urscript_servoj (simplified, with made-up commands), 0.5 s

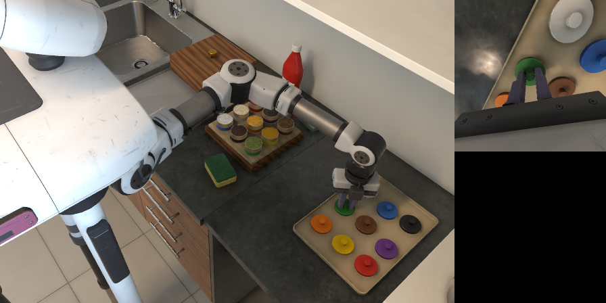R joints -13 94 98 90 86 82 59, 714 -295 26, 0 0 -100, 70 -71 0, 18. Torso joints 635. Base. Camera 52 -574 951, 43 51 -75, 77 -63 1
servoj([-0.2220, 1.6413, 1.7060, 1.5706, 1.4964, 1.4355, 1.0287])
rq_move(213)
set_torso([0.635])
set_base([0.000, 0.000, 0.0000])

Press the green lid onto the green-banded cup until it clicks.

servoj([-0.2491, 1.6653, 1.6856, 1.5995, 1.4758, 1.4533, 1.0279])
rq_move(255)
